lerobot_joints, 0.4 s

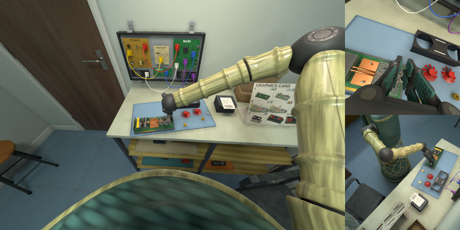R joints 113 8 60 116 -124 -56 -80, 656 202 125, 55 25 -80, 41 -91 1, 13. Torso joints 716. Camera 127 21 680, 65 18 -74, 27 -96 0
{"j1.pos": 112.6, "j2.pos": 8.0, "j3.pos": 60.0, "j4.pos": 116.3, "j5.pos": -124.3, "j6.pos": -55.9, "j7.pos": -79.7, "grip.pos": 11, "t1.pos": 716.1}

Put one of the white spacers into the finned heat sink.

{"j1.pos": 111.1, "j2.pos": -0.1, "j3.pos": 62.7, "j4.pos": 111.1, "j5.pos": -121.8, "j6.pos": -58.8, "j7.pos": -77.5, "grip.pos": 9, "t1.pos": 714.5}
